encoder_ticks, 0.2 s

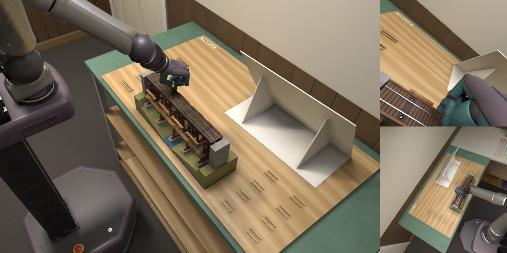R joints 77 26 43 115 22 17 -60, 450 -224 172, 0 0 -100, 100 0 0, 0, tips 21 44 80, 17 49 125, 6 43 74, -10 40 66, -22 39 59. Torso joints 685. Base. Camera 32 -906 861, 39 55 -74, 82 -58 0
2922,2339,2535,3361,2293,2247,1361,0,21,44,80,17,49,125,6,43,74,-10,40,66,-22,39,59,685,0,0,2048

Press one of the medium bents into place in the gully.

2924,2345,2535,3363,2292,2242,1357,0,21,44,80,16,49,125,6,43,74,-10,40,66,-22,39,59,685,0,0,2048
